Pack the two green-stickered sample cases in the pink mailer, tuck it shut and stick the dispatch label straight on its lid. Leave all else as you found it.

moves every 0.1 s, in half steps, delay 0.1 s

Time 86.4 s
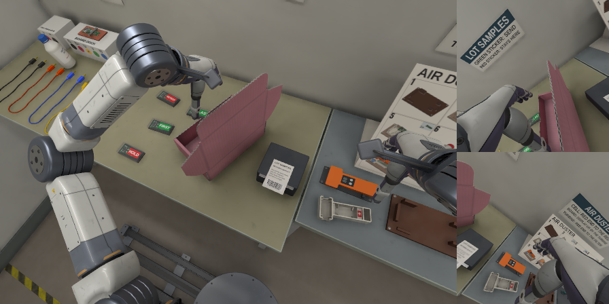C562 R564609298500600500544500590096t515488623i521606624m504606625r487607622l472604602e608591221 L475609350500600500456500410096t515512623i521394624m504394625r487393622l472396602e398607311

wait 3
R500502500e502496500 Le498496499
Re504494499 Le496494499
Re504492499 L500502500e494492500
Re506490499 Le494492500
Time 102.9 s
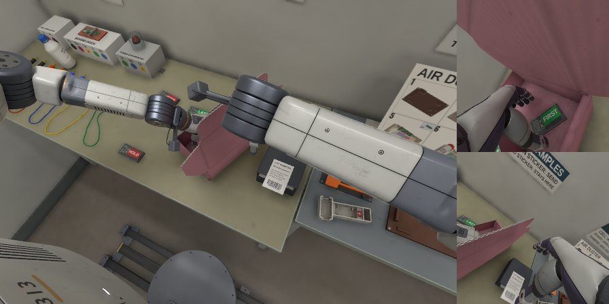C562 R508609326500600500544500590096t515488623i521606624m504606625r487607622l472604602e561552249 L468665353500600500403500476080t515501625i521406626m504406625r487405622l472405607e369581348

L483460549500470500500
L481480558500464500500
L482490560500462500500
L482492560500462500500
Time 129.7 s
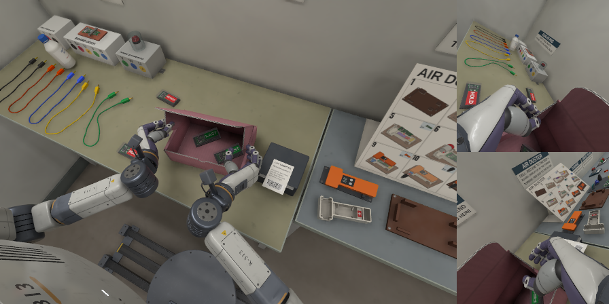C562 R493642329487538592599502513033t515523624i521571625m504571626r487572621l472572609e527632219 L438648360557532575581491442000t515464624i521449626m504448624r487451621l472451609e356639280

R489462488486476470500
R487462491487476472500
R485460491485476473500
R484458494485476473500
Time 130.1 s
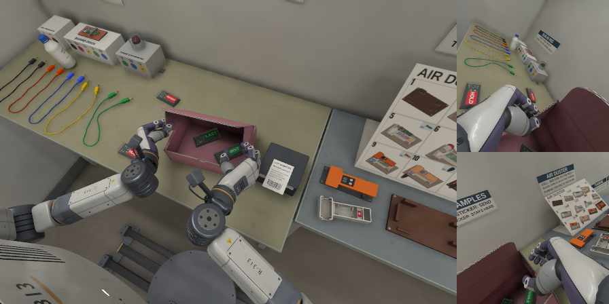C562 R491634326481550584594485530032t515523624i521570625m504570625r487571621l472573609e534627221 L438648360557532575581491442000t515464624i521449626m504448624r487451621l472451609e356639280

R482458494487476472500e531472527
R479456497487474472500
R475454500487476472500
R472454503485476473500
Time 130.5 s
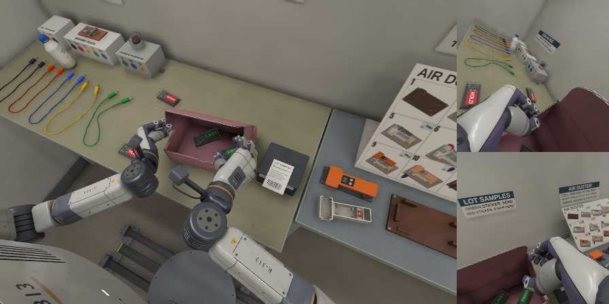C562 R486625324478562575582471548032t515523624i521570625m504570625r487571621l472573609e540622227 L438648360557532575581491442000t515464624i521449626m504448624r487451621l472451609e356639280

R468454506485476473500
R470458512487476472500e511472561
R475466515487476472500
R478472518485476473500
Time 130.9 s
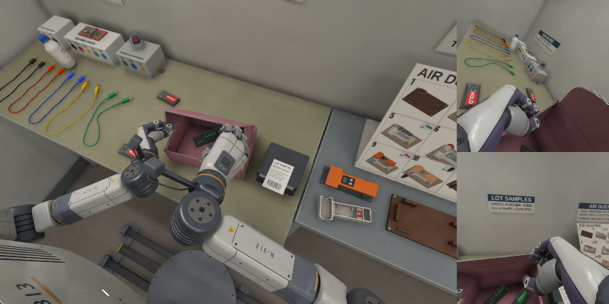C562 R480616325480574565566461564032t515523624i521570625m504570625r487571621l472573609e542617239 L438648360557532575581491442000t515464624i521449626m504448624r487451621l472451609e356639280

R476478520485476473500
R480484526487476472500
R482490527487476474500
R484494529485476475500
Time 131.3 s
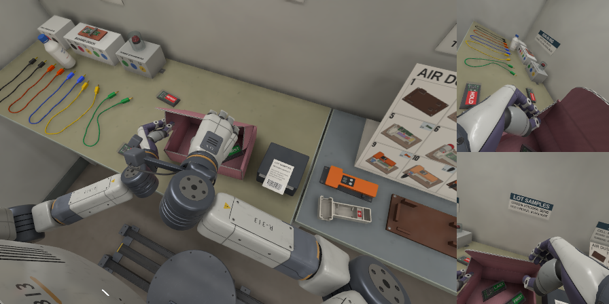C562 R475612329486583554545457578032t515523624i521570625m504570625r487571621l472573609e542611250 L438648360557532575581491442000t515464624i521449626m504448624r487451621l472451609e356639280

R482496529485476473500e504458550 Lt500486495r501503499
R483498533487476472500
R482502535487476474500
R479518540489482482500
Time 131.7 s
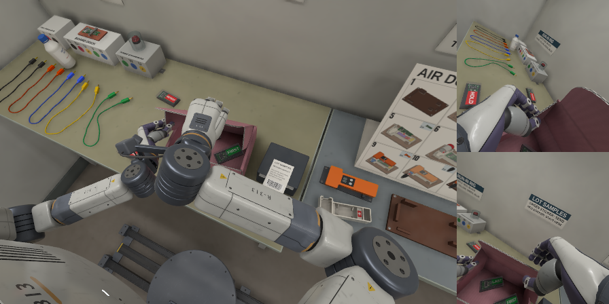C562 R472612334495590543522459589032t515523624i521570625m504570625r487571621l472573609e542603260 L438648360557532575581491442000t515464624i521449626m504448624r487451621l472451609e356639280

R480534544493490489500
R484536537497496495500
R490528525
R497514513
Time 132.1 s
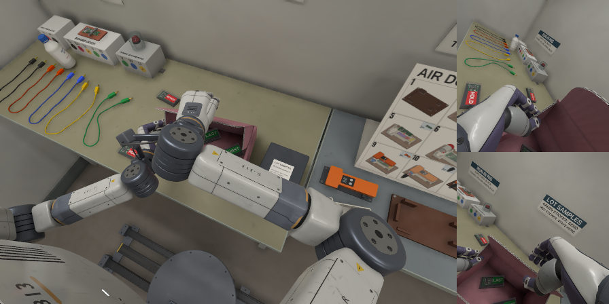C562 R468618342499592538512462592032t515523624i521570625m504570625r487571621l472573609e538603264 L438648360557533575581491442000t515464624i521449626m504448624r487451621l472451609e356639280

hold
hold
hold
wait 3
R501502504
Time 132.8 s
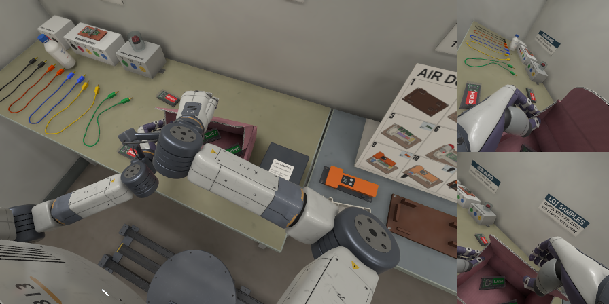C562 R468619343499592539513462592032t515523624i521570625m504570625r487571621l472573609e538604264 L438648360557533575581491442000t515464624i521449626m504448624r487451621l472451609e356639280

hold
hold
hold
R502502500502500500500t500505500i500496500m500495500r500496500l500495500 Lt499493498i500503499r501502499
R502504500504500499500 L502506501t500501500i500501500m500501500r500501500
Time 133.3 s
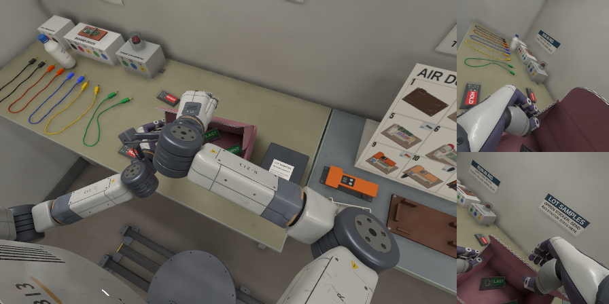C562 R468619343499592539512461591030t515524624i521570625m504569626r487571621l472572609e538604264 L438648360557533575581491442000t515464624i521449626m504448624r487451621l472451609e356639280

R502504500i500496500m500494500r500496500l500495500 Lt500502500i500498500m500498500r500498500l500498500
R502502500502500500500t500504500i500496500m500494500r500496500l500494500 L502506500t500504500i500495500m500495500r500495500l499496500
Rt500504500i500496500m500494500r500496500l500494500 L495500487499502502500t500509499i500483499m500488500r500483500l500487500
Rt500504500i500496500m500494500r500496500l501494500 L487494474499506504500t500522499i500472498m500482500r500474501l499476501
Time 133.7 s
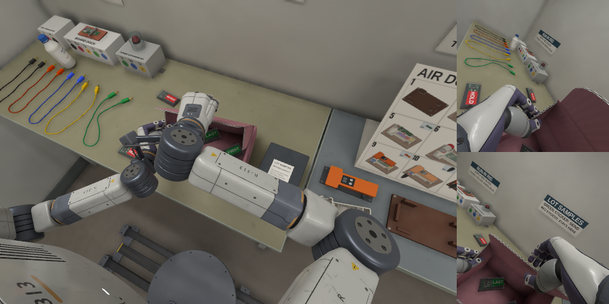C562 R468619343499591541512460591018t515530624i521564625m504562626r487565621l472564609e538605263 L437648359557533575581491442010t515469624i521444627m504443624r487445621l472446609e355639279

R500500500t500504500i500496500m500497500r500496500l501494500 L482492469499514511500t500530500i499461495m500471501r500472501l500473502
Rt500504500i500495500m500500499r500496500l500494500 L479492474499524519500t500520500i500474498m500478501l500475500
Rt500504500i500495500r500496500l500495500 L481498488498530523500i500489500m500483500r500487499l500483498
Rt500504500i500501500r500496500l500494500 L488504503496532526500i500500502r500492499l501491498
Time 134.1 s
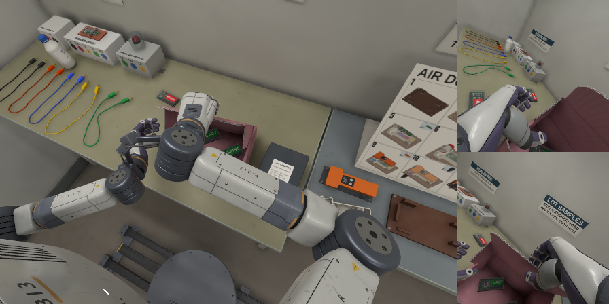C562 R468619343499591541512460591011t515535624i521560626m504560625r487560621l472557609e538604263 L434647353564541566572499431067t515494624i521410624m504415625r487417622l472414610e344634280

Rt500504500r500496500 L493506512496532526500l501495499e446458548
Rt499504500r500496500 L493506514496532524500i500501501e451456551
Rt499504500r500496500 L493508514496532524500e455454550
Rt500504500r500496500 L495508514498532523500
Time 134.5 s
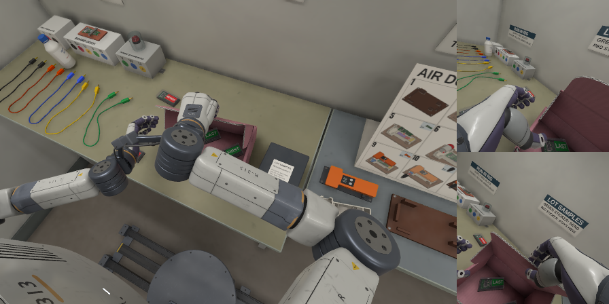C562 R468619343499591541512460591007t515539624i521562626m504560625r487556622l472553609e538605263 L432649355568555549553508416068t515495624i521411626m504412625r487412622l473411609e333626290

Rt500501500i500499500r501500500l500504500 L496506516498532525500
Rt501505498i500495499m500498500r500499500 L496506516496532526500
Rt501512495i499491498m500496499r500499499 L496506516496532524500
Rt502518492i499489496m500494498r500497499 L498504517496532524500
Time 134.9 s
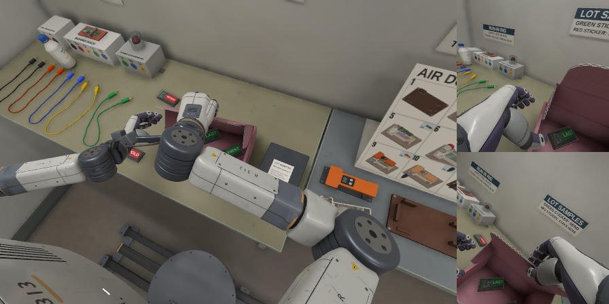C562 R468619343499591541512460591001t515543623i521560625m504559625r487555622l472556609e538605263 L432651358567567531530514406068t515495624i521412626m504412625r487411622l473411609e327616299

Rt501513495i499491497m500496499 L499502519498530525500
L499502519498530525500
Rt501513495 L501502520496532526500
Rt501514494i500491497 L503498522496532524500
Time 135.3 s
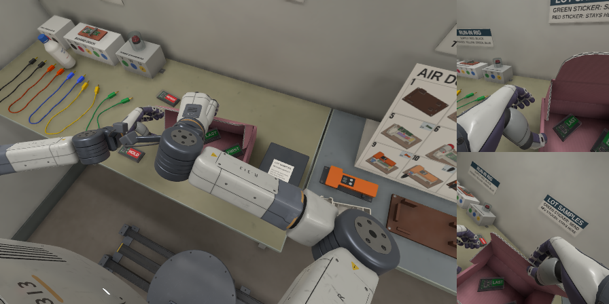C562 R468619343499591541512460591000t515544623i520559625m504558625r487555622l472557609e538605263 L431652361559579516506515401068t515495624i521412626m504412625r487411622l473411609e324606309

L506494525496532524500
Rm501496498r500497499 L507494527496532524500
Rt501515494i500490497 L509490529498532525500
L512486530498532525500e520462549
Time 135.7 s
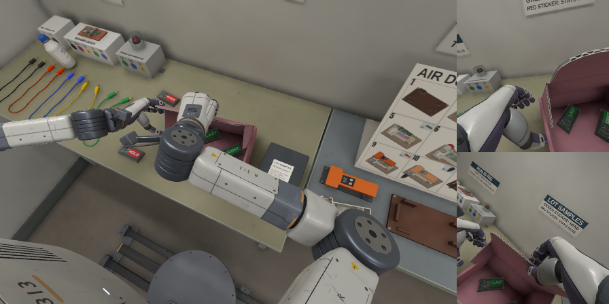C562 R468619343499591541512460591000t515544623i521559625m504558625r487554621l472557609e538605263 L432651366546589501481512403068t515495624i521412626m504412625r487411622l473411609e326598318

Rr501497499 L517482535496532526500e527464551
L520478538496530526500e535470549
L524476539496532524500
L526476539496532524500
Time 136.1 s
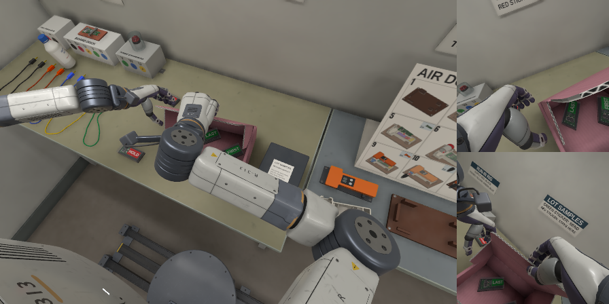C562 R468619343499591541512460591000t515544623i521559625m504558625r488554622l472557609e538604263 L436648374528595491458504409068t515495624i521412626m504412625r487411622l473411609e333592328

L531478535498532523500
L536482530498532525500
L539488523498532525500
L542494520496532526500
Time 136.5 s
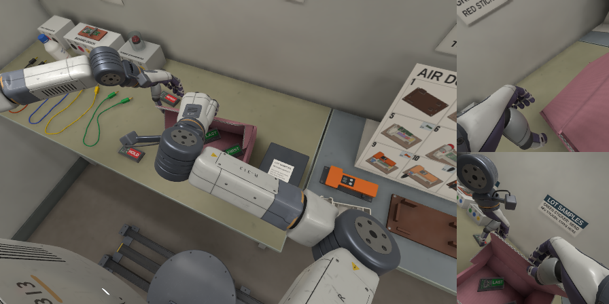C562 R468619343499591541512460591000t515544623i521559625m504558625r488554622l472557609e538604263 L442644380508598484438493422068t515495624i521412626m504412625r487411622l473411609e346589337

R500500500502500500500 L543500514496532526500
R500502498508500498500 L544504510498532523500
R497504495516502496500 L547508505498532523500
R496506493521502495500e501516485 L548512503498532525500
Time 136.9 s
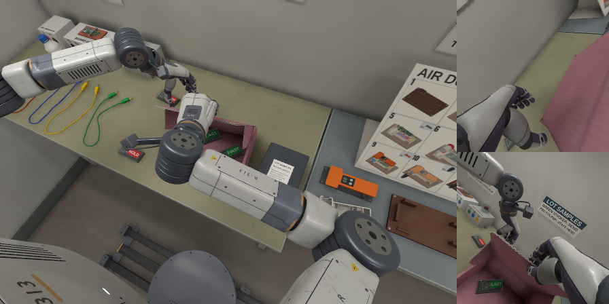C562 R468619343501589546512454588000t515545623i521559625m504558625r488554622l472557609e538606262 L450645382487597482424478438068t515495624i521412626m504412625r487411622l473411609e362588344

R498506492527502493500e500520482 L549514500498532525500
R498506492533504492500e498526476 L549516498498530523500
R496506493535504491500i499489496l500499500e493528473 L550518496498530523500
R499506494535504491500e493528473 L552520493498532525500
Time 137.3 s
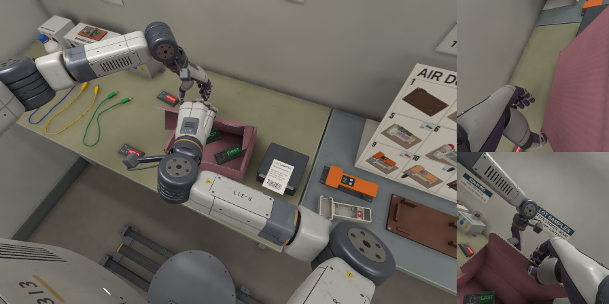C562 R468620342507576564511435576000t516545623i521559625m504558625r488555622l472557609e538611257 L460648382466593485418463457068t515495624i521412626m504412625r487411622l473411609e381587347

R499508494535504493500 L551522491498532525500
R499508494535504493500 L551524491498532523500
R499506494531504492500e492518483 L551528491498530523500
R499504496527502493500 L547532490497528521500
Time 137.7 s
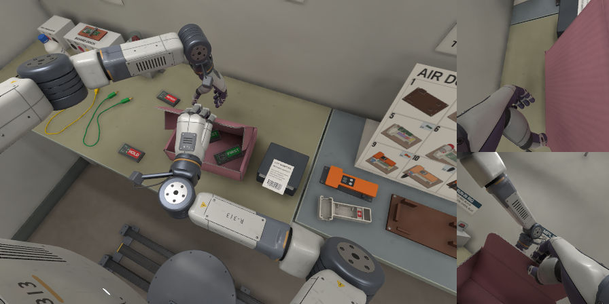C562 R468621341513558580508419557000t516546623i521559625m504558625r488555622l472556610e536616253 L470653381447585494418447477068t515495624i521412626m504412625r487411622l473411609e403586344

R500504498519502495500 L529532491499518515500
R498504499512502497500r500495498l501498499 L511532493500510506500
R496500499506500499500 L499520496
R498500500 L498508499500500500500
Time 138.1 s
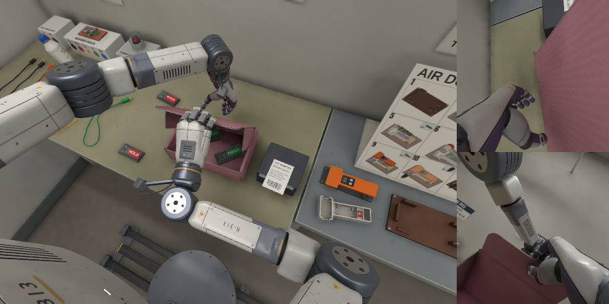C562 R468621341515549586506413549000t515546623i521559625m504558625r487555622l472556609e535617252 L474658379441581498420442485068t515495624i521412626m504412625r487411622l473411609e413587340

hold
hold
hold
hold
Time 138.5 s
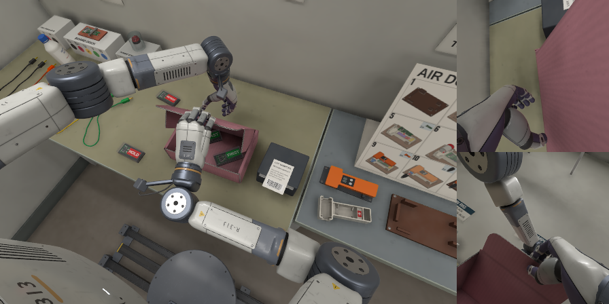C562 R468621341515549586506413549000t516546623i521560626m504558625r487555622l473556609e535617252 L474659379441581498420441485068t515495624i521412626m504412625r487411622l473411609e413588340

hold
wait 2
R500498498502502501500t502519491i499485494m500494497r501494498 L504500491501504498500
R498498500506504500500t502520490i499484493 L507500480501508498500
R498500500512508497500t502521490 L504500474500508498500
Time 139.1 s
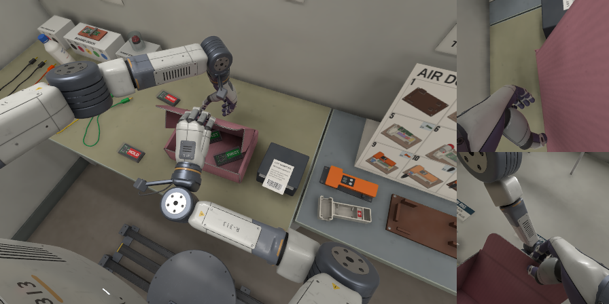C562 R468621341515549586507413548000t516546623i521559625m504557625r487554622l472556609e534618252 L474659378442581499419442486068t515495624i521412626m504412625r487411622l473411609e411588341

R498502500517510496500r501495498 L498500476500506500500
R497506497523510494500
R497510495529508491500e480514503
R498514490532504488500e484512504 L500500498
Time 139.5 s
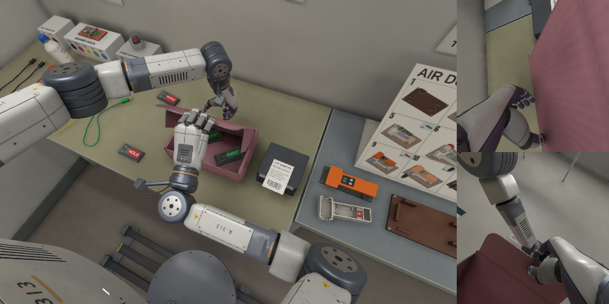C562 R467621341522537590505407536000t516546623i521559625m504557625r487555622l472558610e530621252 L474658374442581502419443489068t514495624i521412626m504412625r487411622l473411609e409589341

R497518488534502487500e484510504
R495522489536502487500
R496522491536502487500 Lt503500501
R498522492534502487500t501520490r501493497l502495498
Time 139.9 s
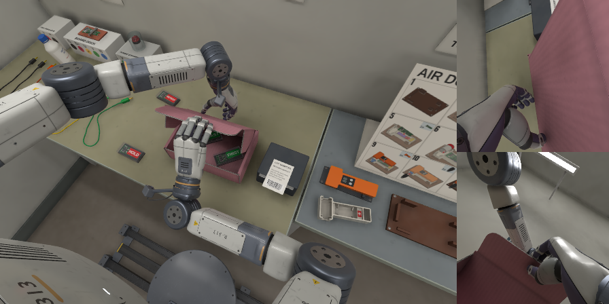C562 R466624339525512596496401513000t516546623i521559625m504557625r487555622l472559610e527623253 L474658374442581502419442489067t514494624i521411626m504412625r487411622l473411609e409589341

R499520494533502490500
R499520494529500491500 Lt503501500
R499516496523500492500 Lt502501500
R500510498517502496500 Lt501494500i500503500m500502500
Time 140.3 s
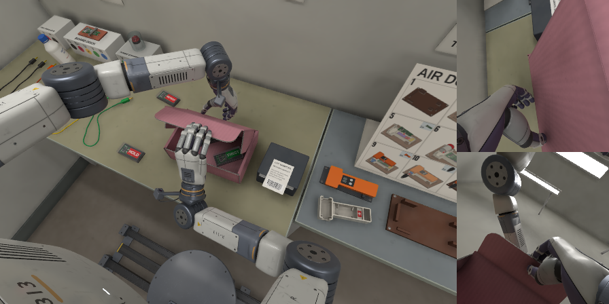C562 R466627338525490596488401493000t516546623i521559625m504557625r487555622l472559610e523625254 L474658374442581501419442489068t514494625i521411626m504412625r487411622l473411609e409589341

R500506500512502497500 Lt501487500i500507500m500504500
Lt501485499i500508500
Lt501491499i500506500
Rt501519491i499485494r502493496l503496499 Lt501500500i500502500m500499500
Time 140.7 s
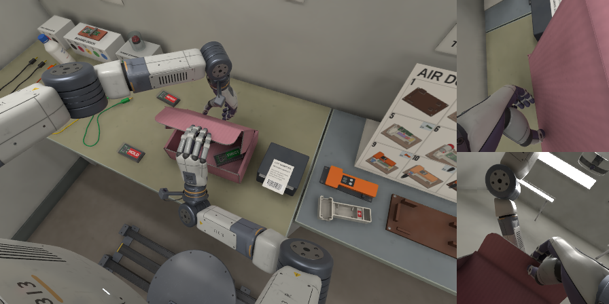C562 R466628337525483596485402487000t516546623i521559625m504557625r487555622l472559610e522625255 L474658374442581501419442489052t515483624i521415626m504415625r487411622l473411609e409589341

Lt500506500i501500500
R500500500t500517493i500486495m500495498r501492496 Lt500508500i501499500m500498500
R500504500t500514494i500488495m500496498r501493497 L500500500499504502500t501507500i500499500
R500508500500502500500t499512495i500489496 L500500498499506502500t501506500i500499500m500498500
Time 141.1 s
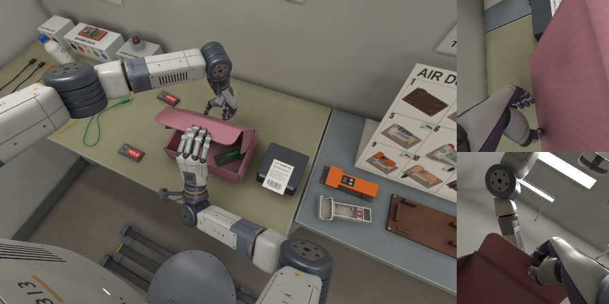C562 R466628337525484596485402487000t516545623i521559625m504557625r487555622l472559610e522625255 L474658374442581502419442489058t514487624i521414625m504414625r487411622l473411609e410589341

R500514502496502499500t499510496i499490496l502497499 L499500496500506502500t500506500i500498500
R500520502493502498500t499509497i499490497m500497499r501494497 L499500496500506502500t500505500
R500528502493502498500t499507498 L500500498i502499500
R501532504491502498500l501498499
